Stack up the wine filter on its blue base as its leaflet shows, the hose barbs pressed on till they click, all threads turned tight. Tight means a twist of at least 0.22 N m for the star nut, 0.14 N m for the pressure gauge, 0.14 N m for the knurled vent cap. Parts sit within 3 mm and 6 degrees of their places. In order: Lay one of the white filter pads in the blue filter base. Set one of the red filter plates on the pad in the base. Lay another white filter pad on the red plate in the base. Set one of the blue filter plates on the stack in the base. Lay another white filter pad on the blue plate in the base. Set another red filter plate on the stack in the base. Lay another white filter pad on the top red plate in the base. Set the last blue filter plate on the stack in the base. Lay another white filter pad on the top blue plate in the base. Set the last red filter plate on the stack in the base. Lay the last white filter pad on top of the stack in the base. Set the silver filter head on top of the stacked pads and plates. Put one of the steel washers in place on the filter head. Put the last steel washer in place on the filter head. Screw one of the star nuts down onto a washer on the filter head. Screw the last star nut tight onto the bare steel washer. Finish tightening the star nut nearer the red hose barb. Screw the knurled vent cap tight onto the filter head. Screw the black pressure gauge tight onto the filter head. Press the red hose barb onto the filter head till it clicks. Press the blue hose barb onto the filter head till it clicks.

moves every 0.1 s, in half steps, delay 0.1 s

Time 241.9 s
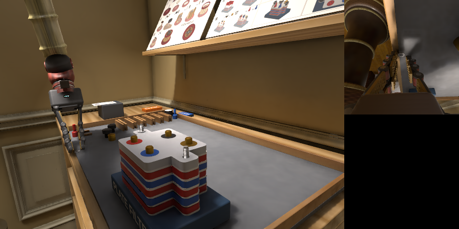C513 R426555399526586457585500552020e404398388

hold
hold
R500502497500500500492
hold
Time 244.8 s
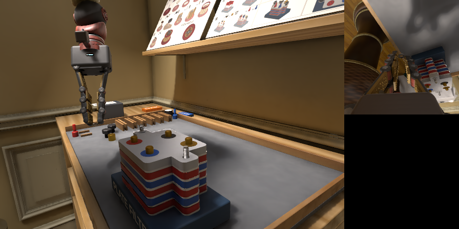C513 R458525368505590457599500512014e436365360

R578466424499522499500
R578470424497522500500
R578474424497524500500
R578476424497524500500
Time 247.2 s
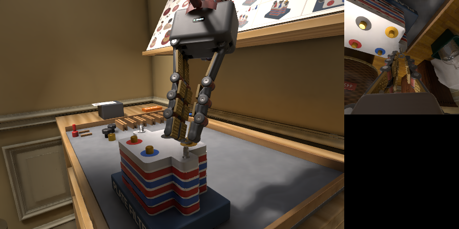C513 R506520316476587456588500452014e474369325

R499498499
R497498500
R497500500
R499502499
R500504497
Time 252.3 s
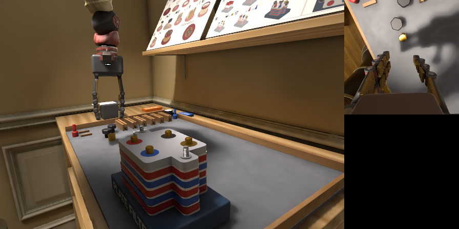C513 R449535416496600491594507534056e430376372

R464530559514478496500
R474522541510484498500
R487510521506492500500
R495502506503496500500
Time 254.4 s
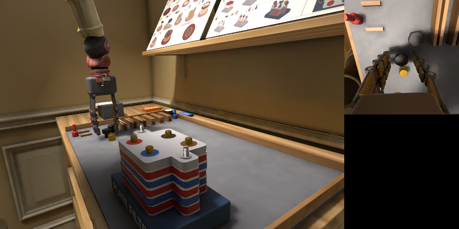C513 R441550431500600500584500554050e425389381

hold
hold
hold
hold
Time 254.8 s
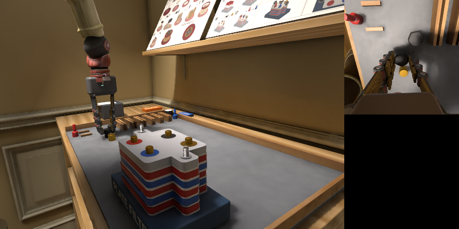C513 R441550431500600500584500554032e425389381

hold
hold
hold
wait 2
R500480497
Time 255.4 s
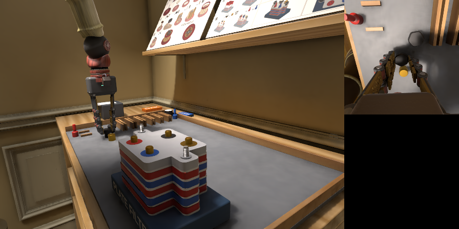C513 R441550431500600500584500554032e425389381

R500462494500498500500
R506436484500484500500
R515420468500470500500
R528412450500464500500
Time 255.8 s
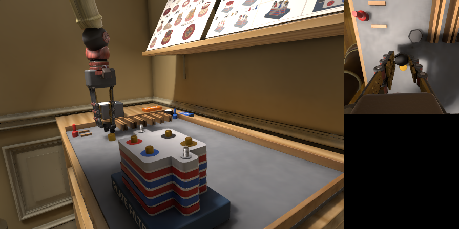C513 R442542429500600500580500560032e425383378

R536418435500464500500
R541428424499464501500
R543436418497466500500
R546446415499468499500
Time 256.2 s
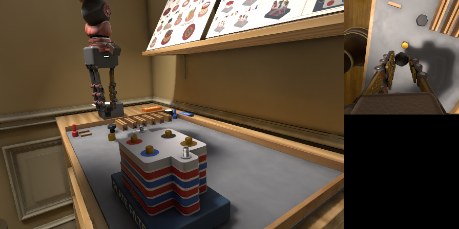C513 R449526416500600501562500578032e427368367

R549452412499470499500
R550456408497472500500
R551460406497472500500
R551466406499472499500
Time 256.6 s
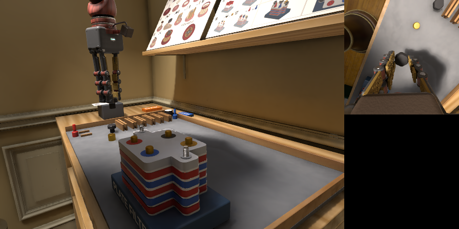C513 R460516395499600501542500591032e433355351

R552470405499472499500
R552474405499472499500
R554476403499472499500
R552482402499470499500
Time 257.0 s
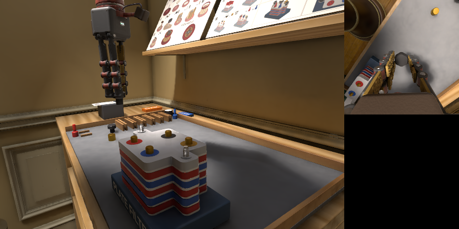C513 R469511379500600501526499597032e437350341

R553486400499468499500
R552494402499464499500
R551500406499460499500
R542508422499458499500
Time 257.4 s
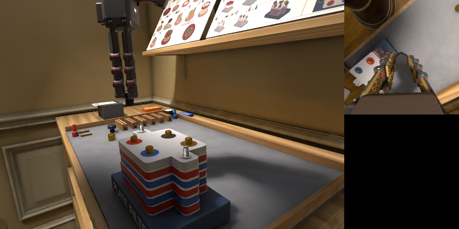C513 R481509357500600501498499600032e444347327

R530516441499460499500
R518522465497470500500
R510522480499480499500
R504512490499490499500
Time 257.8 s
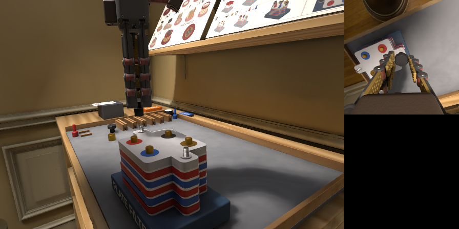C513 R486513348499600500476500597032e449349324

hold
hold
hold
R500498497
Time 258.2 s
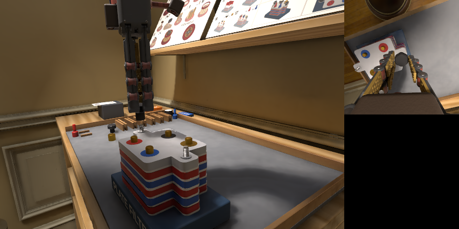C513 R486514348500600500475500597032e449350324

R501502499
R500504500
R500504500
R499504499
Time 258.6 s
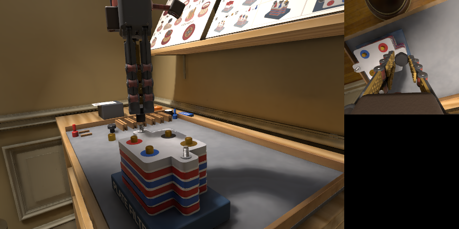C513 R486515348500600500475500597032e450351325

R498506496
R498508496
R500508497
R500508497
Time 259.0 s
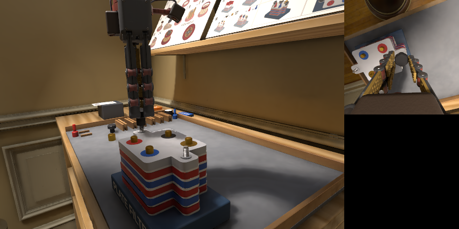C513 R486517348500600500475500597032e451352325

R499508499
R499506499
hold
R500496497
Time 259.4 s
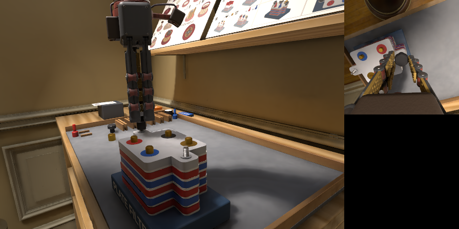C513 R486519348500600500475500597032e452353326

hold
hold
hold
hold
hold
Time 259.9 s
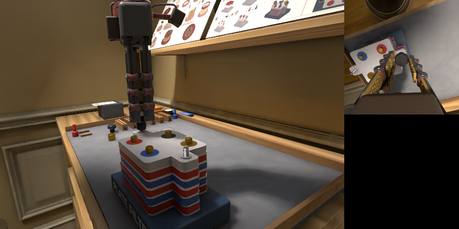C513 R486519348500600500475500597032e452353326

R500496497501548499500
R500496497501598499500
R500496497500622500500
R500496497500618500500
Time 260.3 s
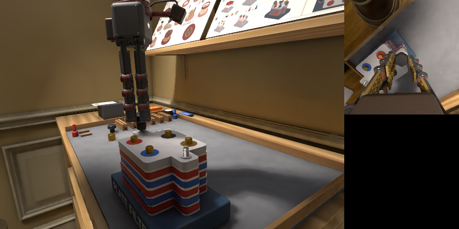C513 R486519348500600500528500596032e452353326

R501496499500592500500
R500496500500562500500
R500496500501544499500
R500496500500540500500
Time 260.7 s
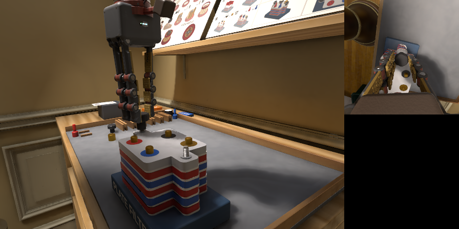C513 R486519348500600500570500572032e452353326

R501496499500542500500
R501496499501546499500
R501496499500574500500
R501496499500602500500
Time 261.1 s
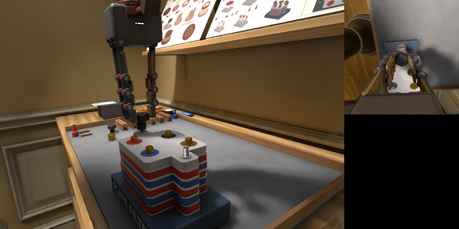C513 R486519348500600500593500538032e452353326

R501496499499620499500
R501496499499618499500
R501496499501592499500
R501496499501562499500
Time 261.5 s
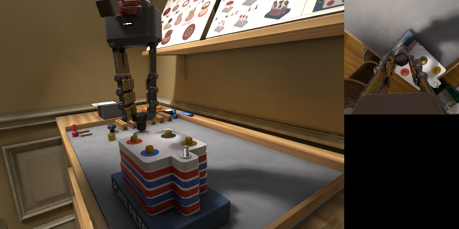C513 R486519348500600500593500462032e452353326

R501496499501546499500
R501496499501542499500
R501496499501540499500
R501496499499546499500
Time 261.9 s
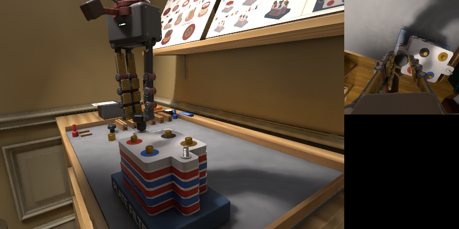C513 R486519348500600500576500435032e452353326

R501496499499572499500
R501496499500602497500
R501498499500620497500
R501498499500620497500
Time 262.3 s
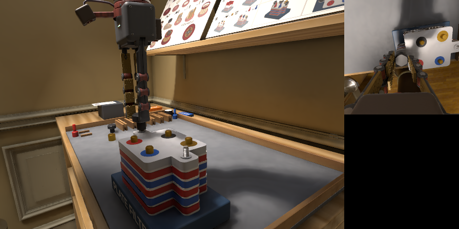C513 R486519348499600500532500405032e452353326

R501496499499592499500
R501496499499562499500
R501496499499544499500
R500496497499540499500
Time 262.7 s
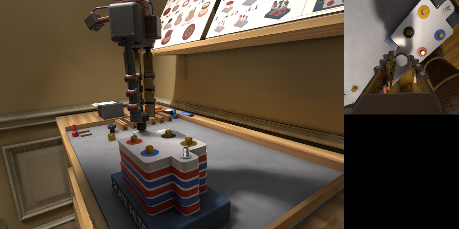C513 R486519348500600500474500404032e452353326

R500496497499540499500
R500496497499546499500
R500496497499574499500
R500498497500604500500
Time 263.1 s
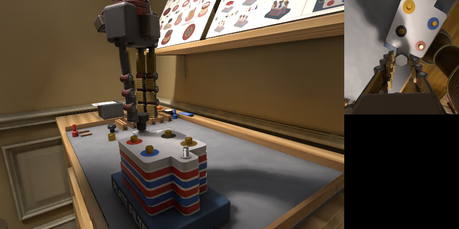C513 R486519348500600500444500417032e452353326

R500498497500620500500
R500498497499624501500
R500498497499624501500
R500498497499618501500
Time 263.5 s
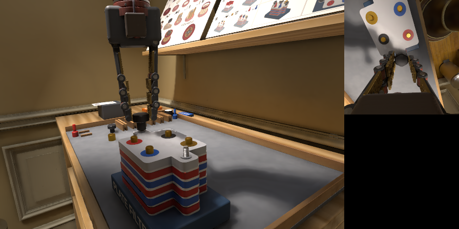C513 R486519348500600500400500497032e452353326

R500498497499592501500
R500496497500562500500
R500496497500544500500
R500496497500542500500
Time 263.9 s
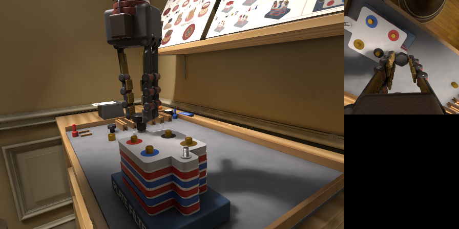C513 R486519348500600500412500547032e452353326

R500496497500542500500
R500496497500538500500
R500496497500524500500
hold
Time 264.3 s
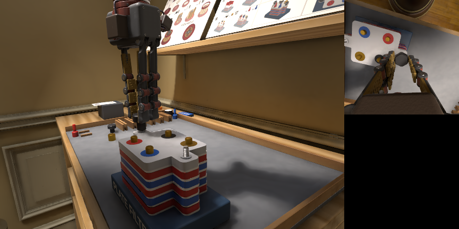C513 R486519348500600500426500567032e452353326

hold
R500498497500500500510
R500498497500500500508
hold
hold
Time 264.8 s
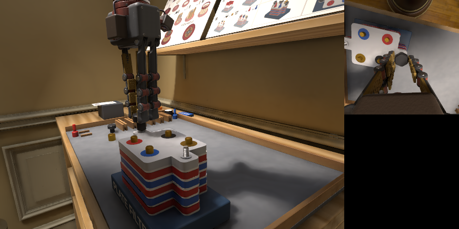C513 R486519348500600500427500568033e452353326

hold
R497496497
R497496497500490500500
R497496497500450500500
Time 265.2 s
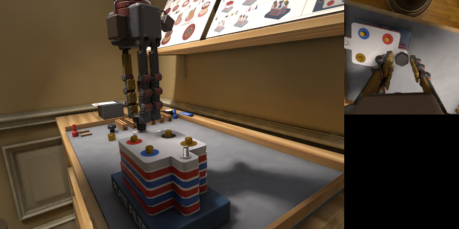C513 R486519348500600500425500566040e452353326

R497496497500406500500
R498496496501382501500
R498498496501376501500
R500498497500376500500
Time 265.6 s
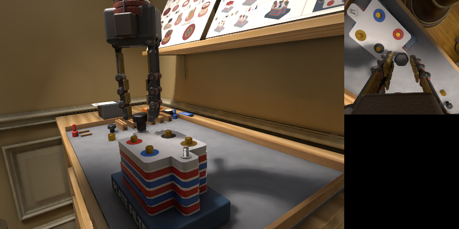C513 R486519348500600500400500509040e452353326

R500498497500376500500
R500496497500376500500
R500496497501376501500
R500496497501376501500
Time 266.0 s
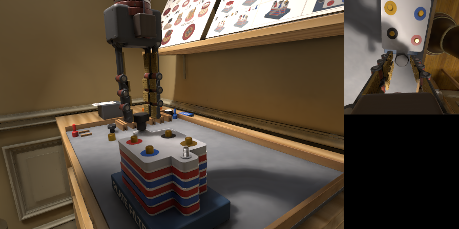C513 R486519348500600499430500429040e452353326

R500498497500376500500
R500498497500376500500
R500496497500376500500
R500496497500376500500
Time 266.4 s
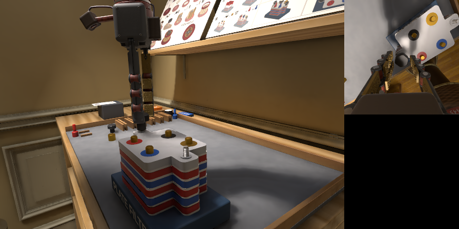C513 R486519348500600499510499400040e452354326

R498498496501376501500
R499498499501376501500
R500496497500376500500
R499496499501376499500
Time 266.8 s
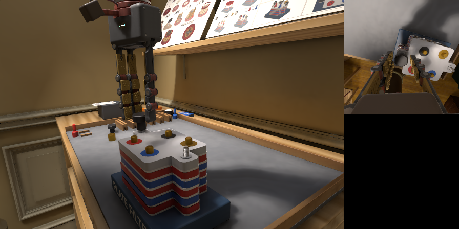C513 R486519348500600500583500444040e452354326

R497496497500376500500
R497498497500376500500
R500498497500376500500
R500498497501376501500
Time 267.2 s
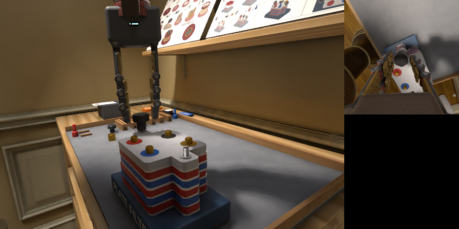C513 R486519348500600500596500528040e452353326

R500496497501376501500
R499496499500376500500
R497496497501376499500
R497496497500376500500
